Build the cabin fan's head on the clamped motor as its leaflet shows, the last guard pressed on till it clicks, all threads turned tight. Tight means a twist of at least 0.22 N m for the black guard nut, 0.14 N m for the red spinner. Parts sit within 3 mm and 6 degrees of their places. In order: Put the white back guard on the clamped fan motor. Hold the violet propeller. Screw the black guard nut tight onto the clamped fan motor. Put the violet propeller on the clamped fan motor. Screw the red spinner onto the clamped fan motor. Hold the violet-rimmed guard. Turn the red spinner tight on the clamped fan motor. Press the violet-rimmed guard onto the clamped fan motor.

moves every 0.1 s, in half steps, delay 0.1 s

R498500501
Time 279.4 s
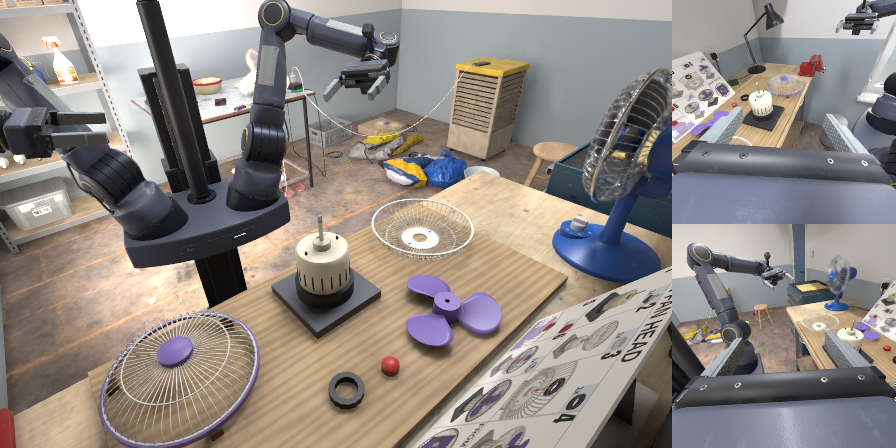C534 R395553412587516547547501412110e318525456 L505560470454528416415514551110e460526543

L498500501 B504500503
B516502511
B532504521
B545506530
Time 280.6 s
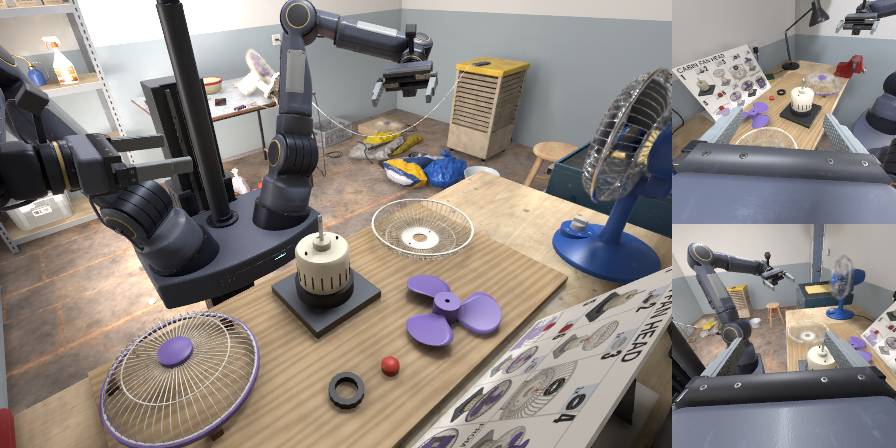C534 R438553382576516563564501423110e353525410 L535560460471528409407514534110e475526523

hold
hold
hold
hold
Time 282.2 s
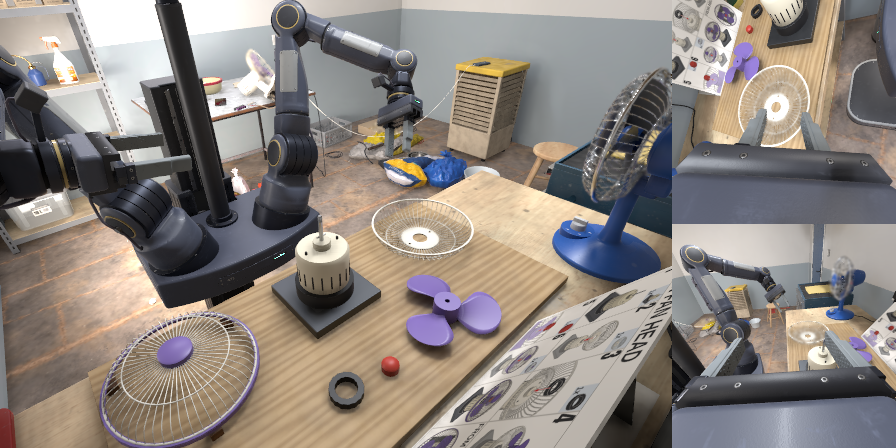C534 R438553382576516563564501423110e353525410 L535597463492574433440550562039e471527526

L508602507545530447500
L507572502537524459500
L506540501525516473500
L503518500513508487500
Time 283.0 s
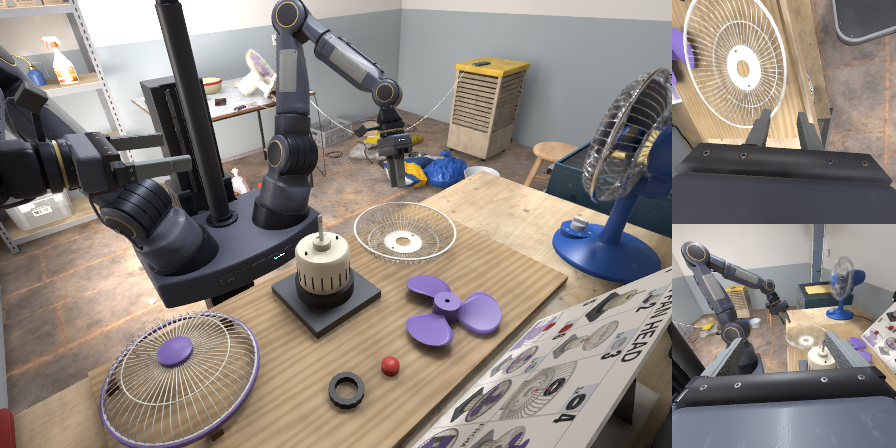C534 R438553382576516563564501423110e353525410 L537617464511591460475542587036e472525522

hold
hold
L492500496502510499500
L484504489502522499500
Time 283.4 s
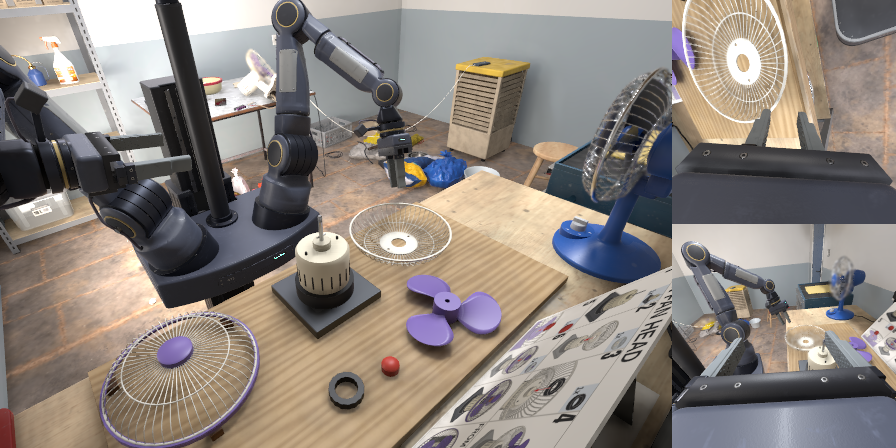C534 R438553382576516563564501423110e353525410 L537617463510591460476542588036e472525522

L480518480502528499500
L482532473502528499500
L489536476500518500500
L494532482
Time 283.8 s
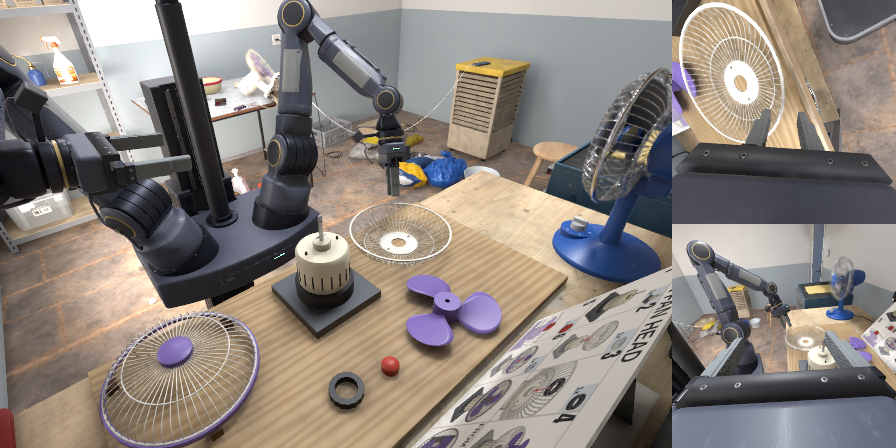C534 R438553382576516563563501423110e353525410 L533623458504591459493541591036e479524518

L497524490
L499518493
L499516493
L499516493
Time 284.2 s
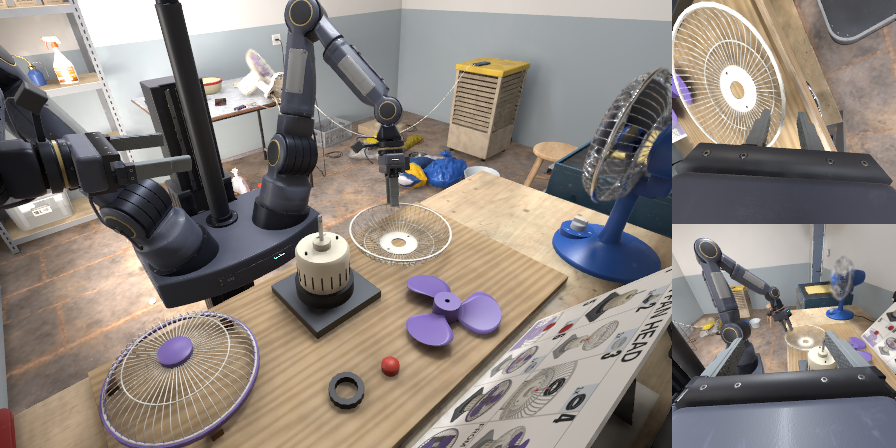C534 R438553382576516563563501423110e353525410 L533627457503591459493541591036e482523515

L499512496
L500508497
hold
hold
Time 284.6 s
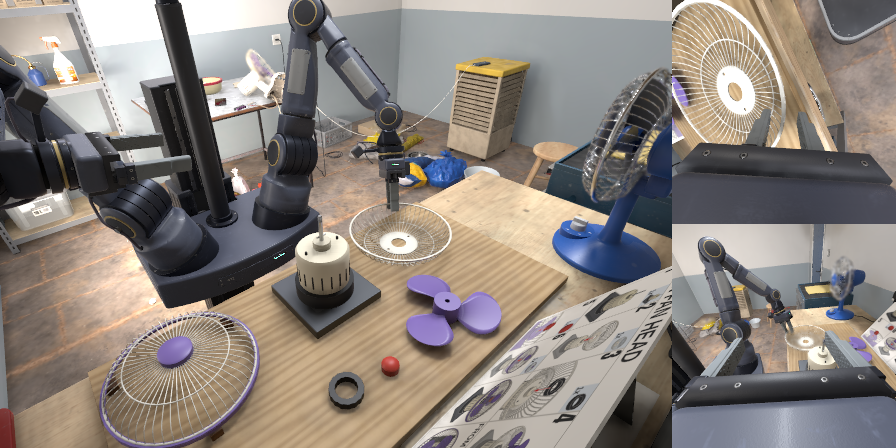C534 R438553382576516563563501423110e353525410 L533630455503591459493541591036e484522512

hold
L498498501500500500464
hold
L500500500
L500500500
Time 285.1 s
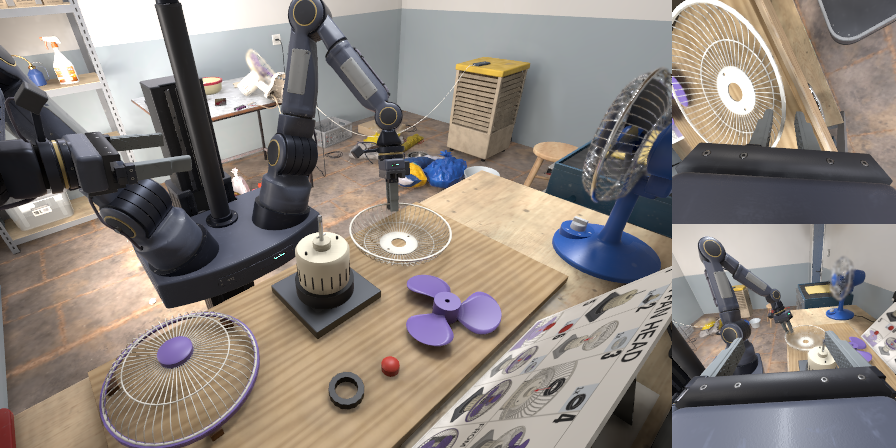C534 R438553382576516563564501423110e353525410 L533630455503591459493541591022e484522512

hold
hold
hold
hold
hold
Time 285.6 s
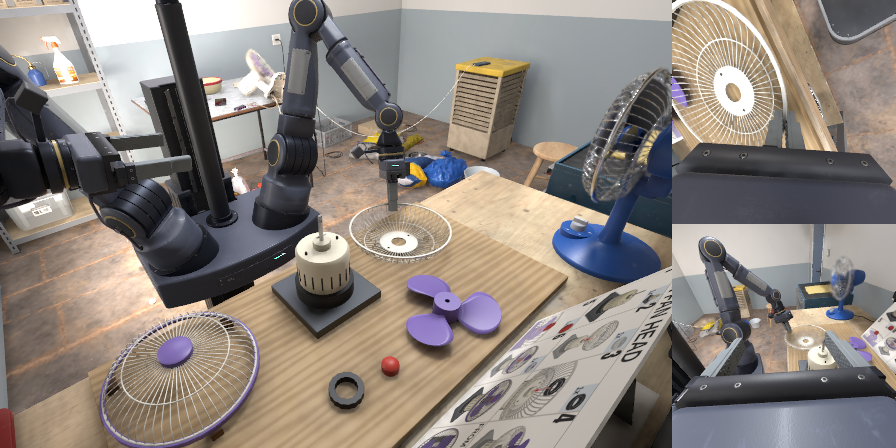C534 R438553382576516563564501423110e353525410 L533630455503591460493540591004e484522511

hold
L498496501
hold
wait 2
L498482501
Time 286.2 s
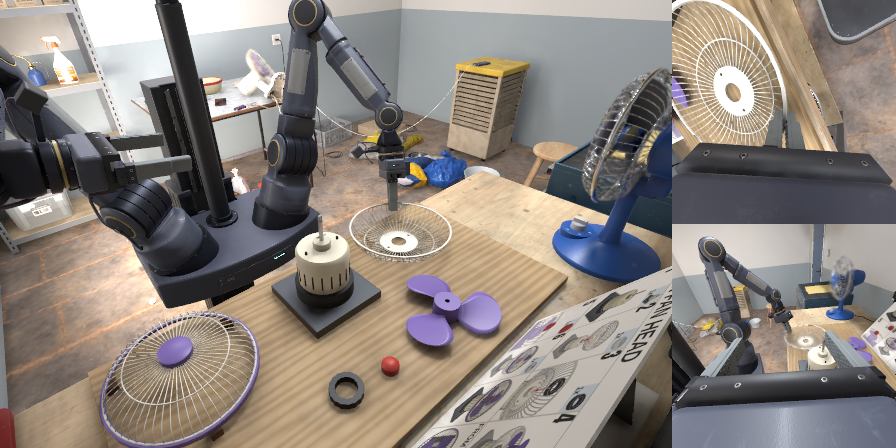C534 R438553382576516563564501423110e353525410 L533630455503591460493540591004e484522511

L497462500
L498430501499502498500
L497402500e455520565
L492386496e456524561
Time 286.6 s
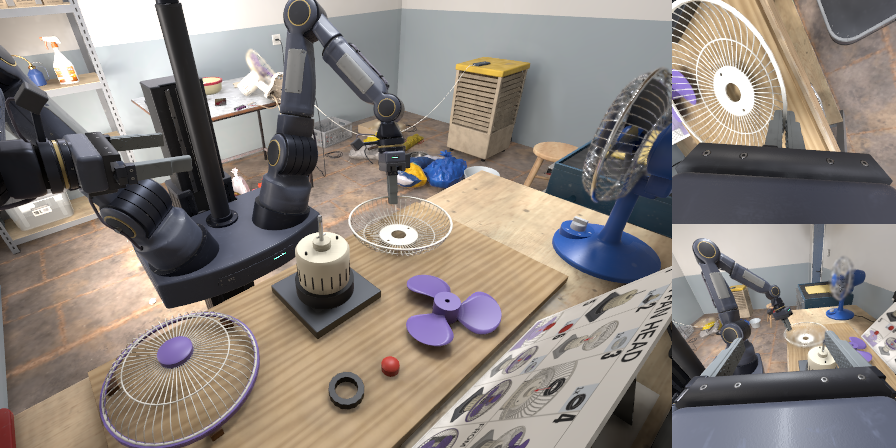C534 R438553382576516563564501423110e353525410 L533622455503591460494540591004e479524517

L483382485500502500500e467520546
L471384472501502502500e478516530
L457392457
L443406443500502500500
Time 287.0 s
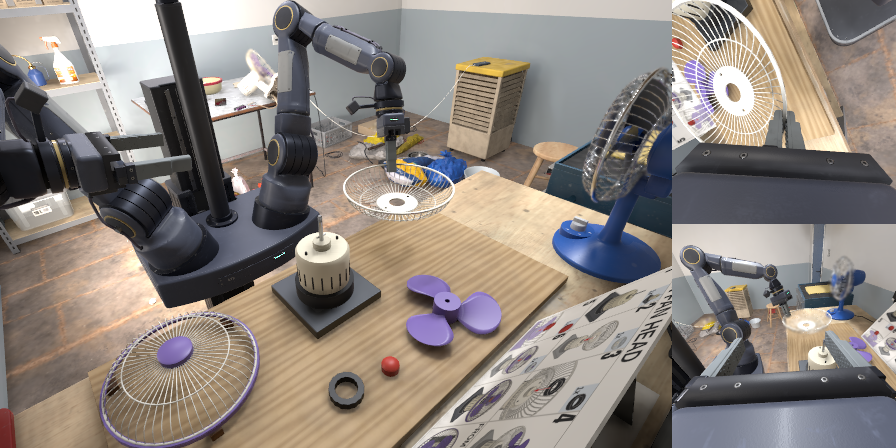C534 R438553382576516563564501423110e353525410 L530598453503592461495539592004e472528528

L433420433500504500500
L423434423
L420448423500502503500
L416462418500504503500
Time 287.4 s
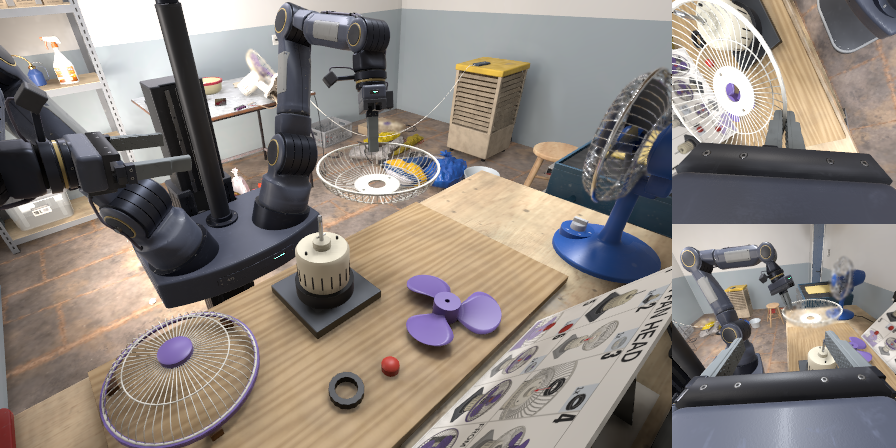C534 R438553382576516563564501423110e353525410 L516581439503593462496538592004e473528527

L414474415
L416490418498502501500
L423502426498502501500
L445514449
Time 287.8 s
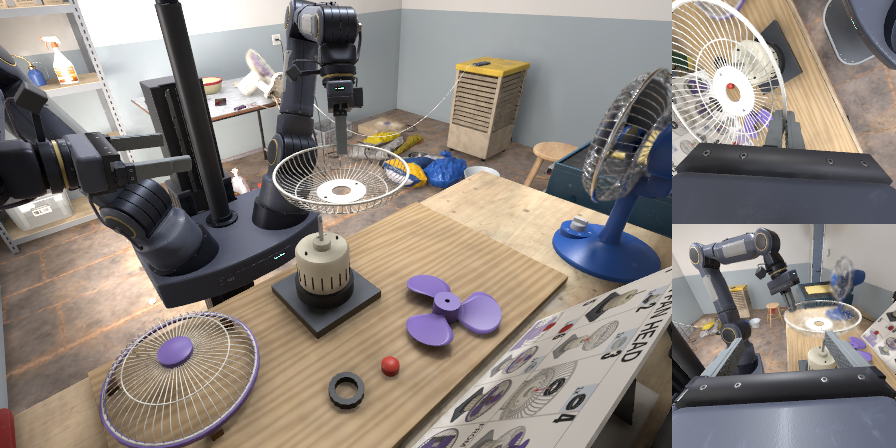C534 R438553382576516563563501423110e353525410 L499575422502593463497537593004e481525519

L468520469498502501500
L487514490
hold
hold
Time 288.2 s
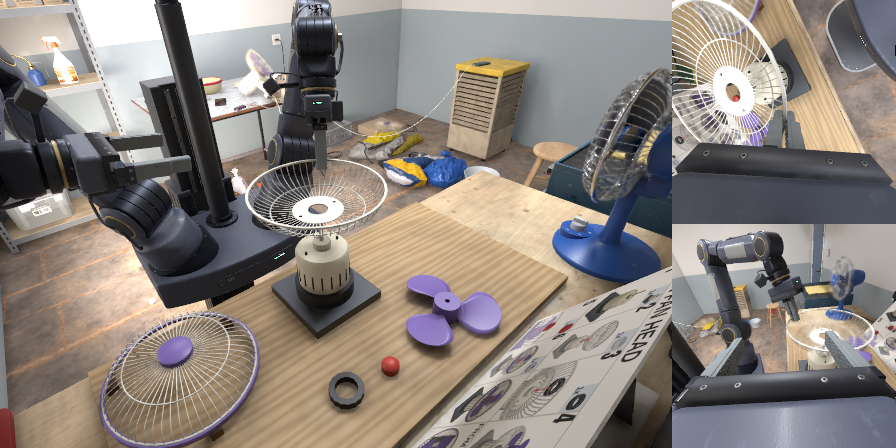C534 R438553382576516563563501423110e353525410 L491579414501593464498536593004e485523513

hold
L501498502
hold
L501498502
L502500503
L501500502497500500500
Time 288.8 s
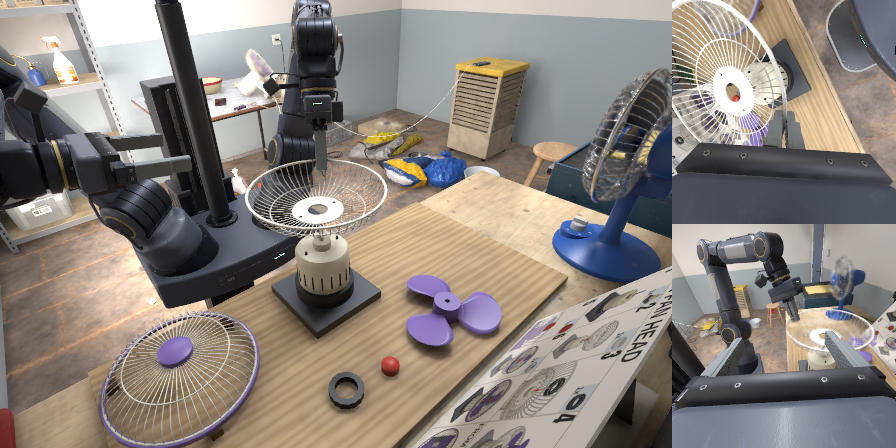C534 R438553382576516563564501423110e353525410 L491579414501593463498537593004e485523513

L501498502
hold
hold
L498506501
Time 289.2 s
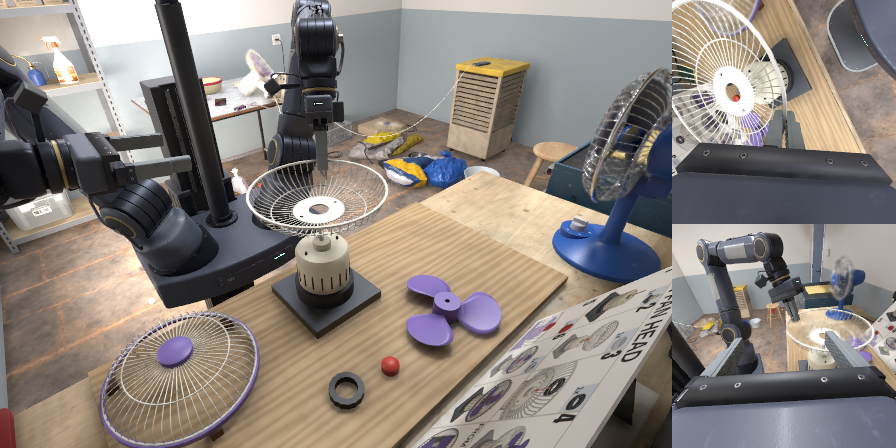C534 R438553382576516563564501423110e353525410 L491579414501593463498537593004e484523514

L498518501
L501536502500500500500
L501550502
L500554503
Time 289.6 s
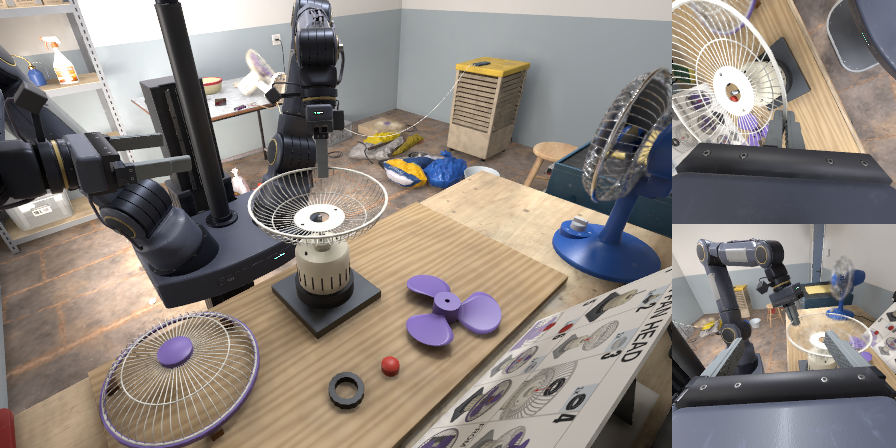C534 R438553382576516563564501423110e353525410 L492584414501593463498537593004e485523513

L498548501
L498536501
L498522501
L500514503
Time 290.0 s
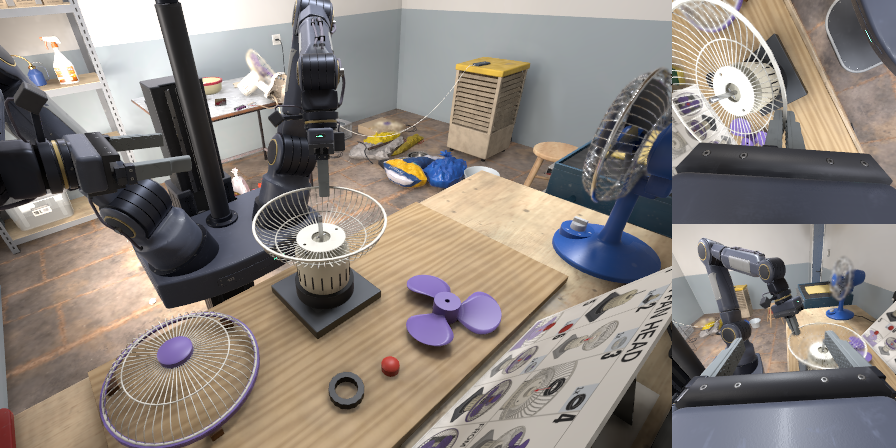C534 R438553382576516563563501423110e353525410 L491594414501593463498537593004e485523512

L501514502
L500512500
L499510498
L500508500
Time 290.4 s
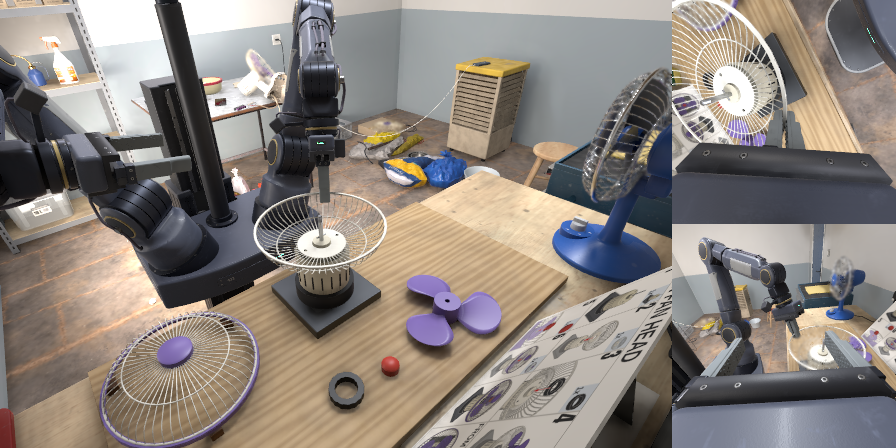C534 R438553382576516563563501423110e353525410 L492597414501593463498537593004e486522511

L500508500
hold
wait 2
L500500500500500500526
hold
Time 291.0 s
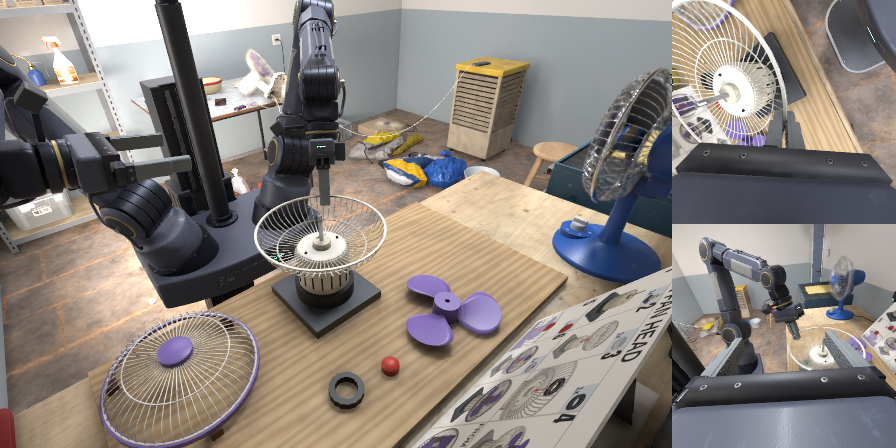C534 R438553382576516563564501423110e353525410 L492598414501593463498537593004e486522510

hold
hold
L498500501
hold
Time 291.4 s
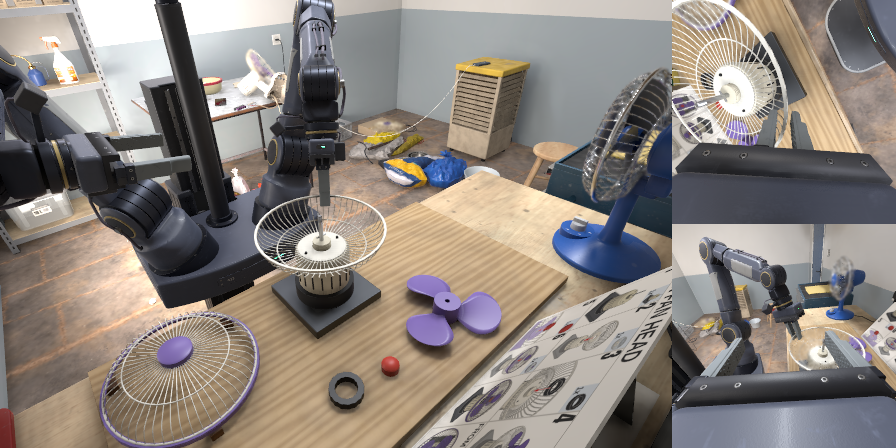C534 R438553382576516563564501423110e353525410 L492598413501593464498536593025e486522510

R503502500497500500470 L499492506
R508506497490498497500 L500478510
R515512491479496493500 L502458516500498500540
R527520482466494489500 L509438521500496503540
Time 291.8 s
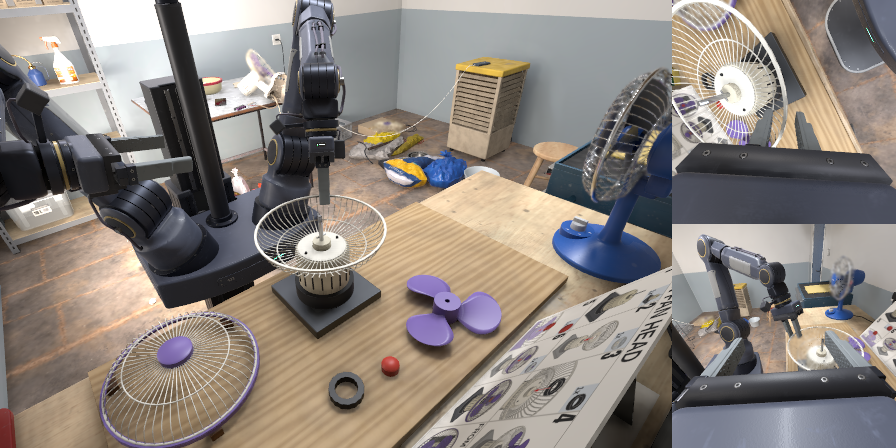C534 R439554381576518563564497423109e355524409 L492596415501593463498537593030e485523513

R540532474451488485500 L531436511499488506540
R554538466437482483500 L566456487500476513540
R565544457426476479500 L596480464500462520533
R567544453422472477500 L611504447498454524500
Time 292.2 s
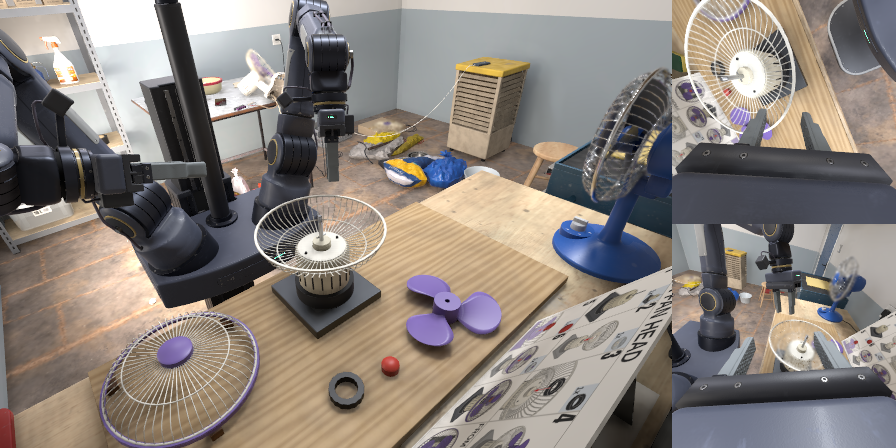C534 R448561375572533561569461439080e369521403 L501584414499593463483536592061e486522510

R566544451420466478500 L613520438497448525500
R568542450420460478500 L613532433498446527500
R569540452421454480500 L609544431499446528500
R566540451425452482500 L599554429501448527500
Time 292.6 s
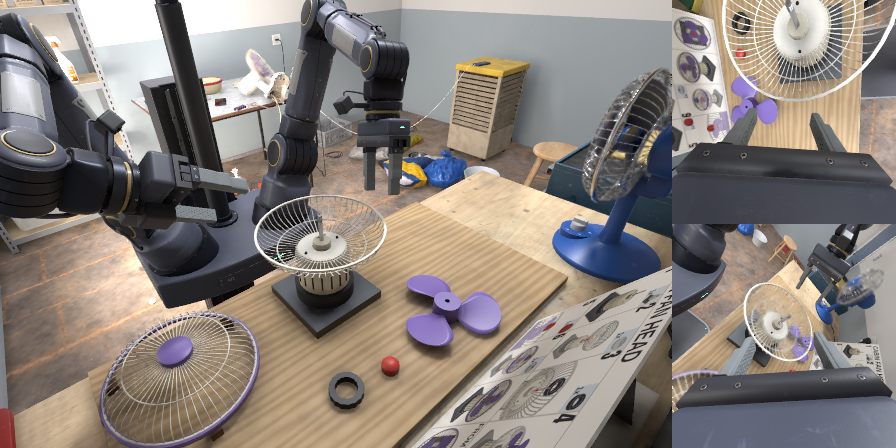C534 R461569366565553555570431483080e382520398 L522588403496592462449531580073e494522497

R566540451429448484500 L591562427500448526500
R566540451432444487500 L582572426500448526500
R565542450431438490500e589524474 L566582429501448527500
R562542452435436492500 L544584436501452527500
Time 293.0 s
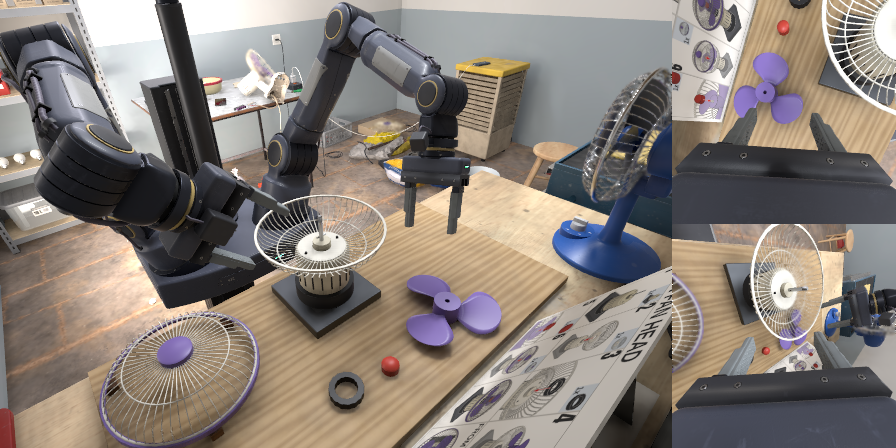C534 R475578355553572545555431546080e399523392 L542601388492591460418517555073e509528477

R561542455441434495500 L522572450502460522500
R560546454444430496500 L507554467501470514500
R557552453449426499500 L497528482499484508500
R553558454450424504500 L496512495
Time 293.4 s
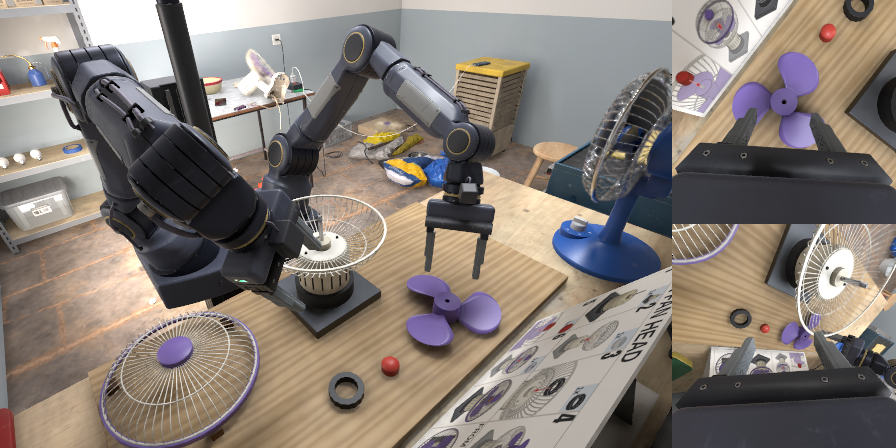C534 R490589343535589530511464593080e421533384 L549618376489590459404500528073e517536463

R548564460454422505500
R540572467458420507500
R523580474463422511500e560548496
R508584484467424513500
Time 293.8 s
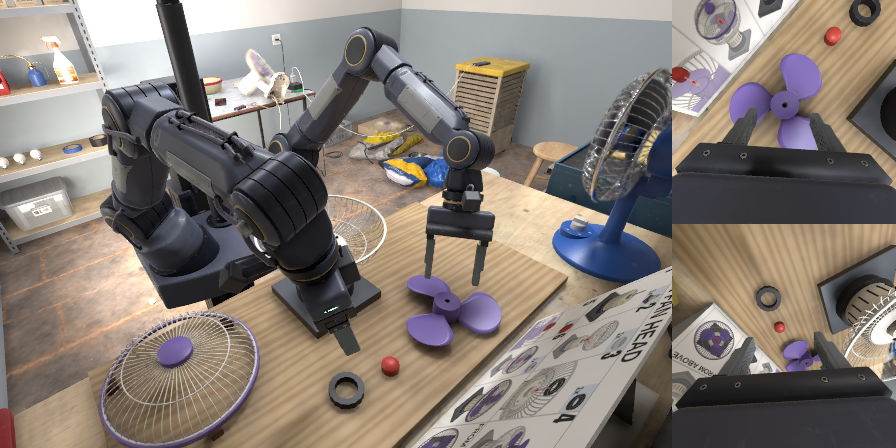C534 R499601336519597517464491593080e432542381 L549618376488590458404500527073e517536463

R498576494474432515500 L497498502500498500500
R493564498480444513500
R494546499486458511500 L497498500
R496528498491472507500
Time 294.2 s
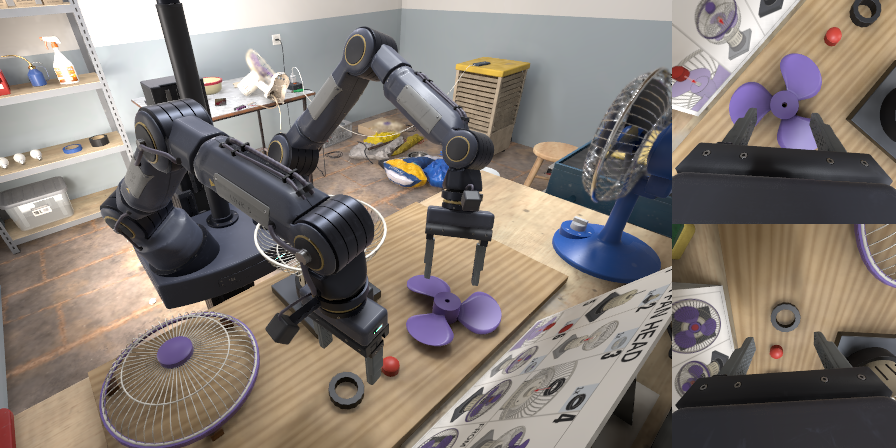C534 R500618333504600504424500565080e440547383 L549618376489590458403500526073e517536463

R497514500495486504500
hold
R496500501
hold
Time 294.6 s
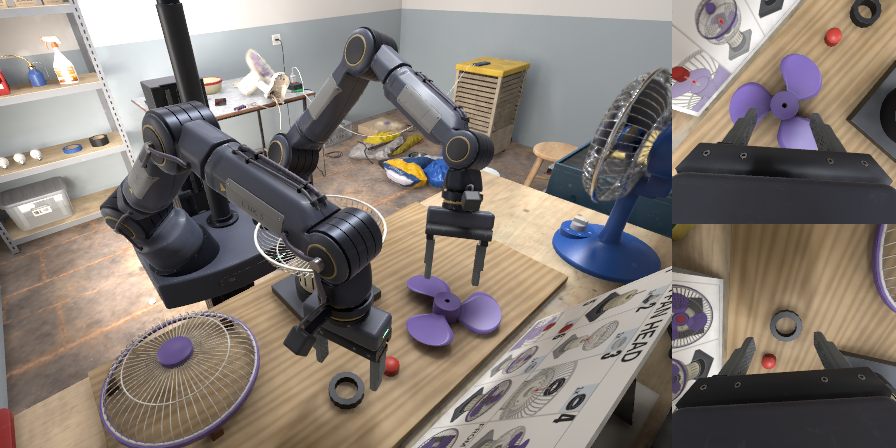C534 R500622333500600500416500554080e441548383 L549618376489590458403500526073e517536463

hold
R498498501
hold
L496496501
hold
L496498501
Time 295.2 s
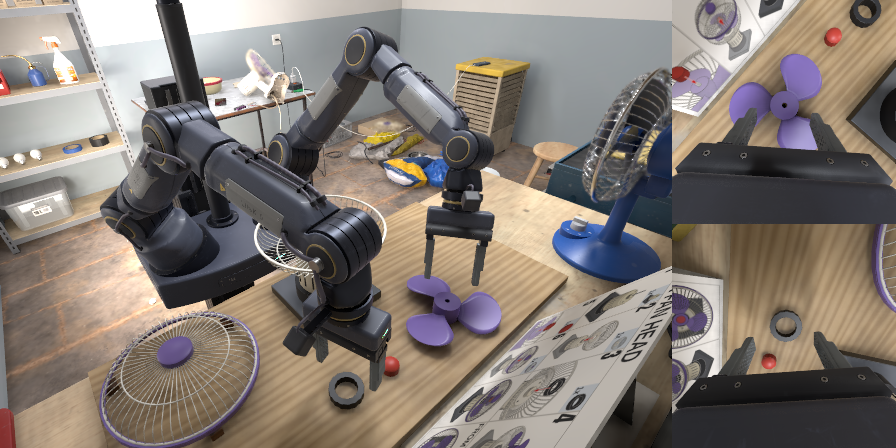C534 R500622333500600500416500554080e441548383 L549618376489590458403500526073e517536463

hold
hold
R496508501 L496506498
R494520502 L495516494
R494534502 L493530488
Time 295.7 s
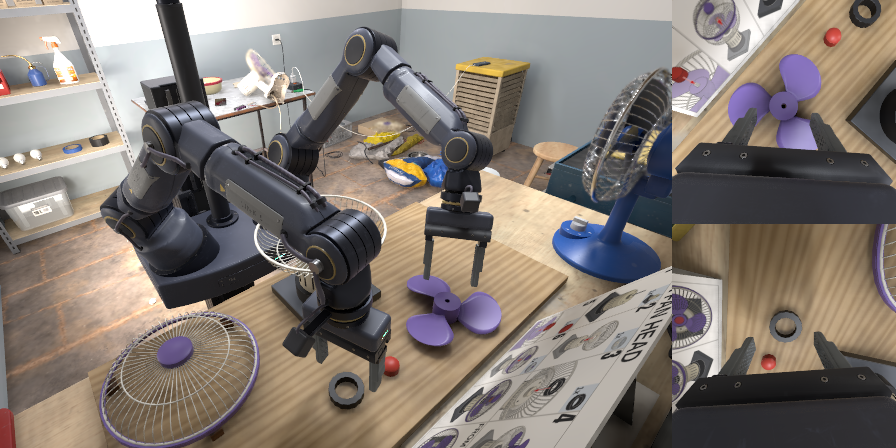C534 R500623333500600500416500554080e441548383 L548619376489590458403500526073e517536462

R494542502 L493536485
R496540501 L493534485502502499500
R496530501 L495526486
R497522502 L495518491499500498500
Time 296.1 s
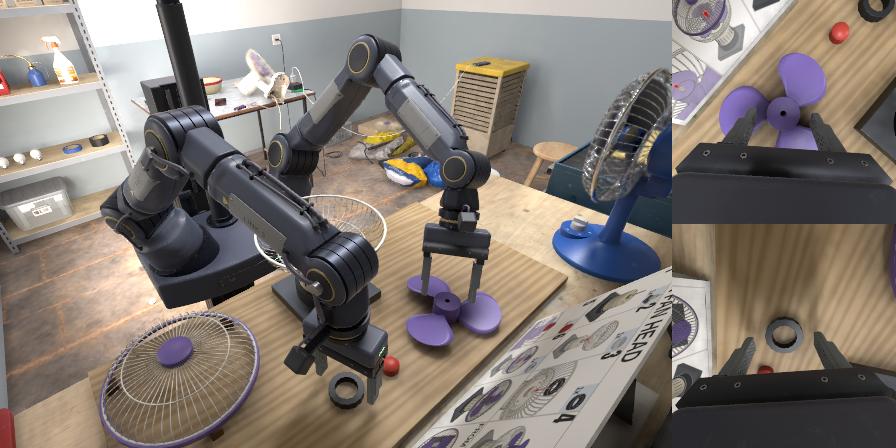C534 R499631333500600500416500554080e442549382 L548626372488590459404500527073e518539459

R497516502 L496514495
L496506498
hold
hold
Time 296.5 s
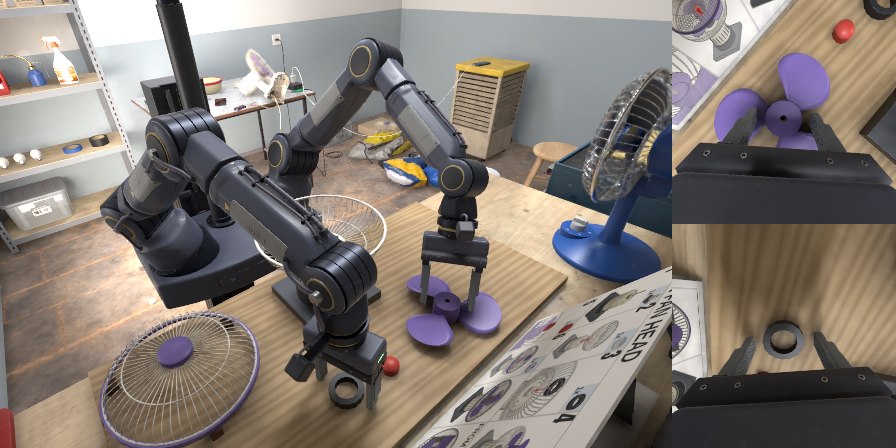C534 R499634333500600500416500554080e442550382 L547629371489590458403500526073e519541457

R498500501500500500460 L498498501500500500460
R498500501500500500460 L498498501500500500460
R498498501500500500460 L498498501500500500460
hold
R498498501500500500460 L498498501500500500460
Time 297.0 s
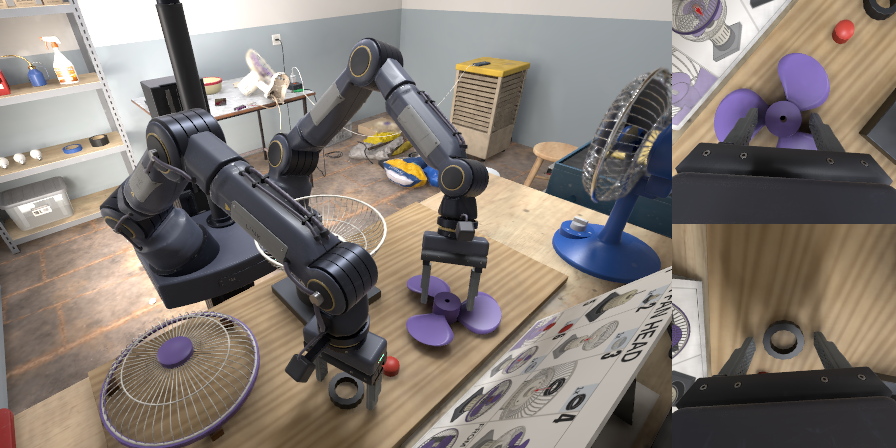C534 R499634333500600500416500554068e443550382 L547629371489590458403500526056e519541457

R498498501500500500460 L498498501500500500460
R497500500500500500490 L498498501500500500490
R497500500500500500490 L497498500500500500490
R497500502500500500490 L497498500500500500490
hold
